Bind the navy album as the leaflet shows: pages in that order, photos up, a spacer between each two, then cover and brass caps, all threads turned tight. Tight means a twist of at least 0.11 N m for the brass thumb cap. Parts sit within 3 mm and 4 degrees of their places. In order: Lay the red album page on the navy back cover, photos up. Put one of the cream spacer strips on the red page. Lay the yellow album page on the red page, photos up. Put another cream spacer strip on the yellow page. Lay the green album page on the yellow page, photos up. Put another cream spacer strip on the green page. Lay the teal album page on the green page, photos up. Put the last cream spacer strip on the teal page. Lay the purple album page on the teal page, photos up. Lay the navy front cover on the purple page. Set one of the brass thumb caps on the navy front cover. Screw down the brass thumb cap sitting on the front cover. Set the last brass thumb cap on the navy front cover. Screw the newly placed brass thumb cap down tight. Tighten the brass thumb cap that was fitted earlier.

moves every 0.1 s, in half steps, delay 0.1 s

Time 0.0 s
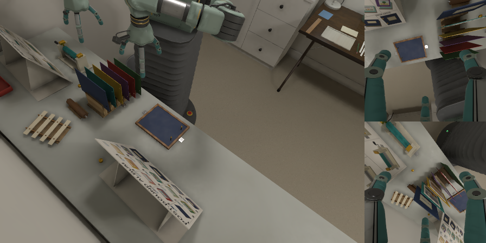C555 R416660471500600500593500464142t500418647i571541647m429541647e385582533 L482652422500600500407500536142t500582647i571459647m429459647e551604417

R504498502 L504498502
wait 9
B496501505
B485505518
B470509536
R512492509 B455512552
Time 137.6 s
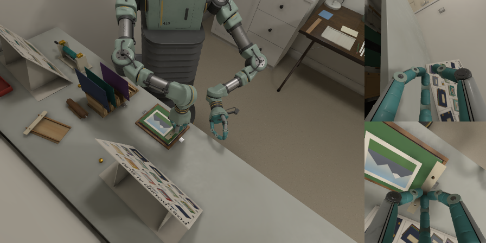C555 R525725393500600501578501437004t500486645i506510644m495501641e465664430 L577725385510507401512401494011t500524646i507496646m493497646e623694483

R502516502
R498506502
hold
hold
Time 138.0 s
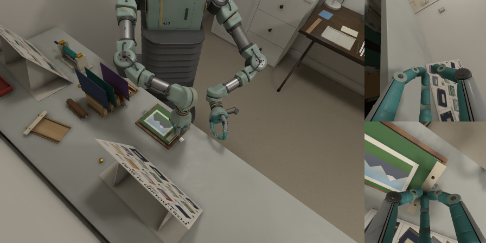C555 R526728393500600500577500437004t500486645i506510644m495501641e466666431 L577725385510507401512401494011t500524646i507496646m493497646e623694483

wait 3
R496498504
R494498504
hold
R496496502
hold
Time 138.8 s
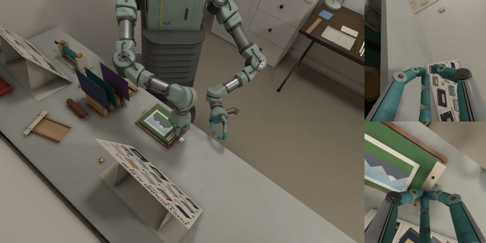C555 R525728393500600500578500437004t500486645i506510644m495501641e465667431 L577725385510507401512401494011t500524646i507496646m493497646e623694483

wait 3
R498500504
R498502506
R498506508502500498500
R498506508
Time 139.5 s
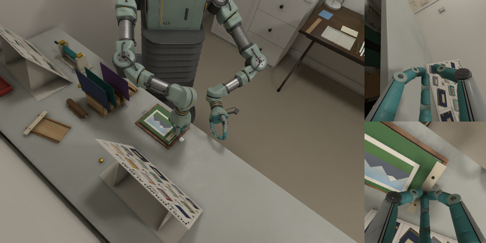C555 R525728393500600500578500437004t500486645i506510644m495501641e465667431 L577725385510507401512401494011t500524646i507496646m493497646e623694483

R498508506
R498508504
R498510502
R498510502
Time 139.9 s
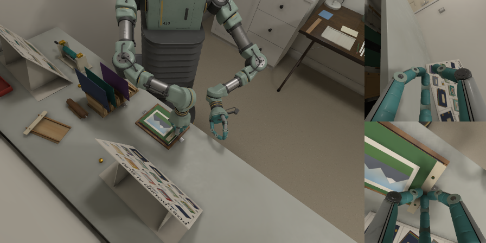C555 R525730394501600501578500437004t500486645i506510644m495501641e465668431 L577725385510507401512401494011t500524646i507496646m493497646e623694483

R498510502
R498510502
R498510502
R498512502
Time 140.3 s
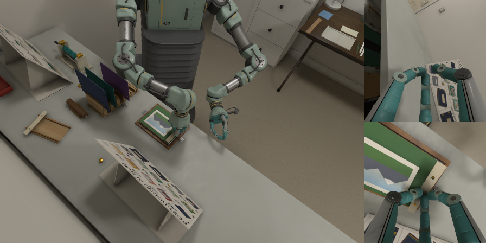C555 R525732394501600501577500437004t500486645i506510644m495501641e465669431 L577725385510507401512401494011t500524646i507496646m493497646e623694483

R498512504
R498496502
hold
hold
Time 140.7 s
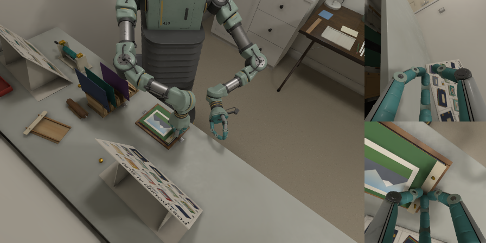C555 R525734394501600501577500437004t500486645i505510643m495501641e465670431 L577725385510507401512401494011t500524646i507496646m493497646e623694483

R498492504
hold
hold
Rt500507497i495493497m500501500
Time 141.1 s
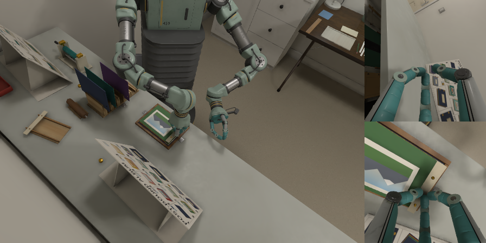C555 R525732394501600501578500437004t500486645i505510643m495501641e465669431 L577725385510507401512401494011t500524646i507496646m493497646e623694483

Rt500500499i503498500m494505503
Rt500491501i512504502m485510505
Rt500486501i517506502m482512505
Rt500487502i517505503
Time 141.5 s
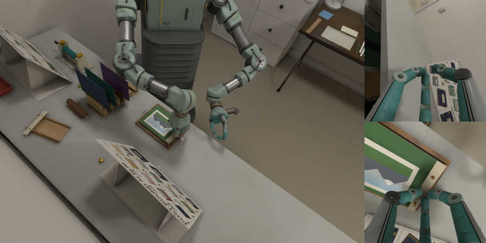C555 R525732394501600501578500437016t500482646i511511644m487507644e465669431 L577725385510507401512401494011t500524646i507496646m493497646e623694483

Rt500493501
Ri505500501
hold
hold
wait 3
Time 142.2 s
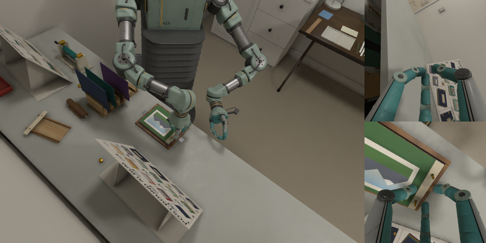C555 R525732394501600501578500437040t500472647i524514647m476514646e465669431 L577725385510507401512401494011t500524646i507496646m493497646e623694483

R498494502
R498484502
R498470502
R494452502500498500500
R486438501498494496500
R470432501494488492500
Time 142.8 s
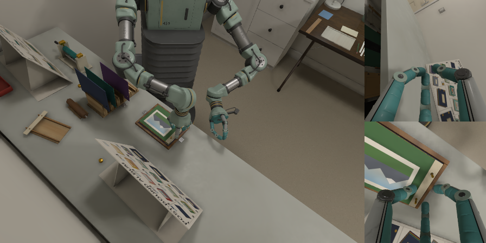C555 R525729394501600501578500437040t500472647i524514647m476514646e465667431 L577725385510507401512401494011t500524646i507496646m493497646e623694483

R450432498493480488500
R428438497489472483500
R412446496487466479500
R402450497483460479500
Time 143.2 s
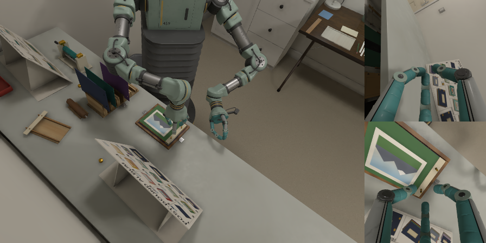C555 R520719393506600498583494444040t500472647i524514647m476514646e455663430 L577725385510507401512401494011t500524646i507496646m493497646e623694483

R400450497481458479500
R398450499481456479500
R398448499479458481500
R396448501479458483500
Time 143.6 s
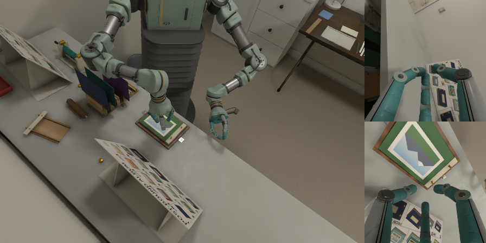C555 R505712392518598491591480464040t500472647i524514647m476514646e434661433 L577725385510507401512401494011t500524646i507496646m493497646e623694483

R396446503477456485500
R396446505477456487500
R396446507475456489500
R395446509474458491500
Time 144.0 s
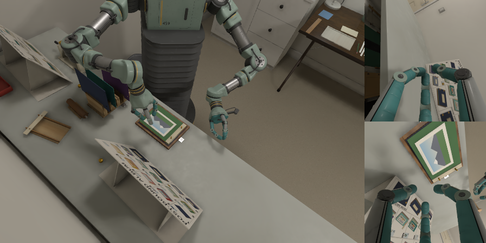C555 R492705391529595486594469486040t500472647i524514647m476514646e415660440 L577725385510507401512401494011t500524646i507496646m493497646e623694483

R393446511472458493500
R393446513472458495500
R391444513472456497500
R391446515472456499500
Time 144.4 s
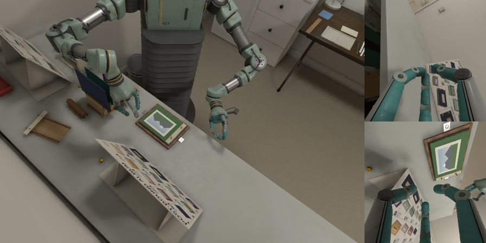C555 R473696392538590480592464515040t500472647i524514647m476514646e400657450 L577725385510507401512401494011t500524646i507496646m493497646e623694483

R389446515470456499500
R389448519470458501500
R387450521470458503500
R387450523470458505500
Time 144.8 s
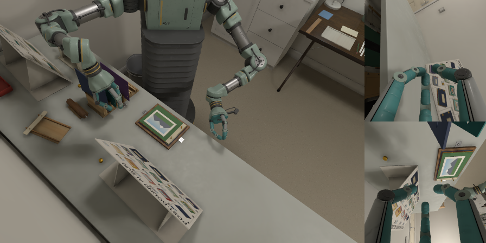C555 R457688394544586476585468541040t500472647i524514647m476514646e388654462 L576725385510507401512401494011t500524646i507496646m493497646e623694483

R385454525472458507500
R385454527472456507500
R385458529472456509500
R382460530472456509500
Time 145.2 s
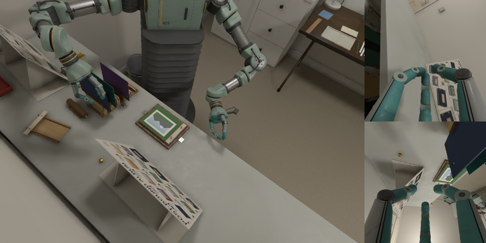C555 R441682397547584473576476560040t500472647i524514647m476514646e379651474 L576725385510507401512401494011t500524646i507496646m493497646e623694483

R384462533471458511500
R388466533473460511500
R400470529477466511500
R423478524482472509500
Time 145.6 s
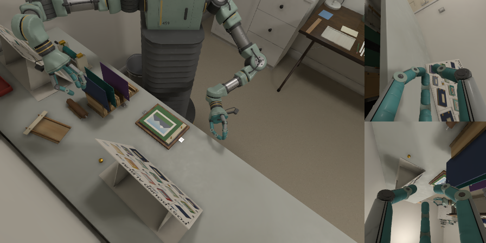C555 R421675401550582472559492580040t500472647i524514647m476514646e374649484 L576725385510507401512401494011t500524646i507496646m493497646e623694483

R445484517488480505500
hold
hold
hold
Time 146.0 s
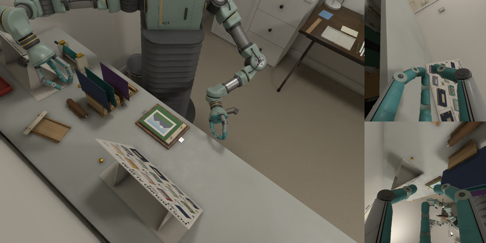C555 R410673404551581472548500588040t500472647i524514647m476514646e373647488 L576725385510507401512401494011t500524646i507496646m493497646e623694483

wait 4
R504496502
R506496502
hold
hold
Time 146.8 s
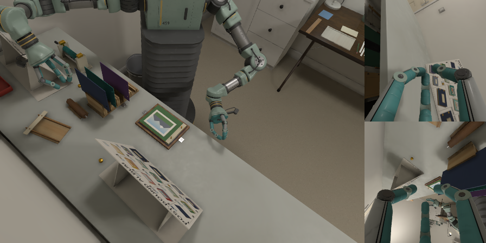C555 R409673404551581472548501588040t500472647i524514647m476514646e373647488 L576725385510507401512401494011t500524646i507496646m493497646e623694483

hold
hold
B496504496
B487512488
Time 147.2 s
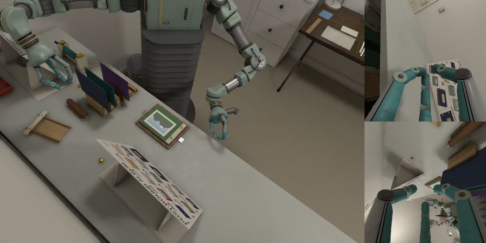C555 R410673404551581472548501588040t500472647i524514647m476514646e373647488 L576725385510507401512401494011t500524646i507496646m493497646e623694483

R504496506498500502500 B475523477
B464533467
B458539462
B457541460
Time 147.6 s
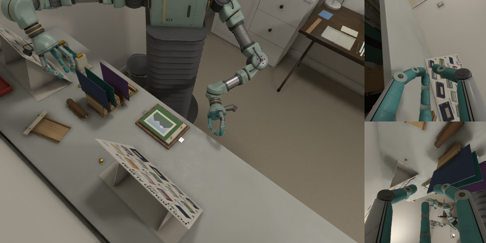C555 R409673424549581468554501584040t500472647i524514647m476514646e376647506 L573725393503507400511401493011t500524646i507496646m493497646e627694487

R502498500 B460538463
B468531469
B479520480
B491509491
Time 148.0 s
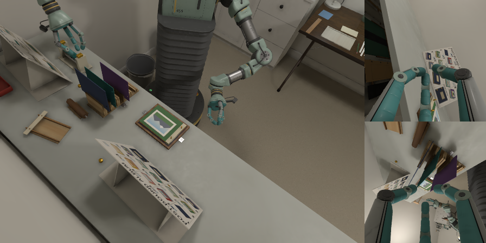C555 R411672453545581463562502579040t500472647i524514647m476514646e387647538 L572724406493507400511401492011t500524646i507496646m493497646e633694493

hold
hold
hold
hold
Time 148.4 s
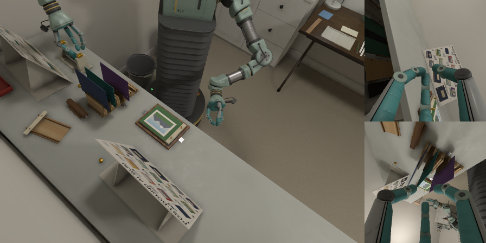C555 R410674453545581463562501578040t500472647i524514647m476514646e389648542 L571725405492508401510401491011t500524646i507496646m493497646e634694493

hold
hold
hold
hold
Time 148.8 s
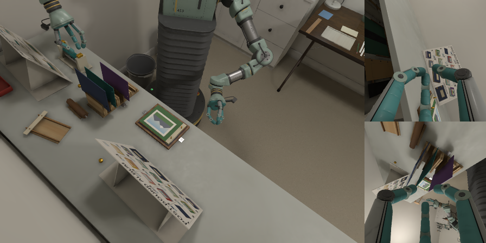C555 R411673454545581463562502578040t500472647i524514647m476514646e389647543 L571725406492507401510401492011t500524646i507496646m493497646e635694493

hold
hold
hold
hold
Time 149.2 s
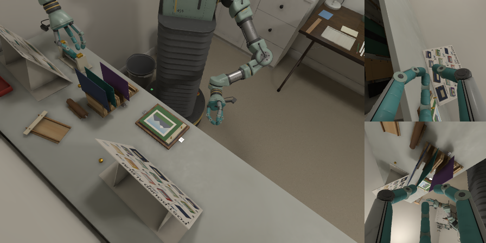C555 R411673454545581463562501578040t500472647i524514647m476514646e389647543 L571725405492507401510401492011t500524646i507496646m493497646e634694493

hold
R502506502 L490492508498498502500t500501500i515491500m485491500
R504516504498502498500 L473484517496496502500t500504500i517490500m483489500
R504534504 L446470531494494504500i516491501
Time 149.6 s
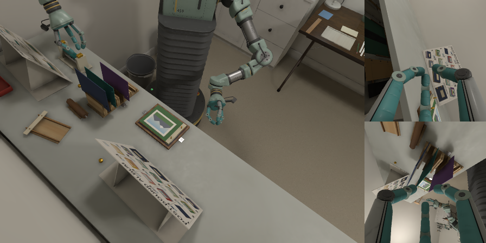C555 R411673454545581463562502578040t500472647i524514647m476514646e389647543 L571725406492507401510401492013t500524646i509495646m492496646e634694493

R504548506 L424458544490492506500
R502560506 L403444553486490507500e425540484
R502564504 L391436559479490511500e407546484
R502554500 L383430561477490513500e397548485
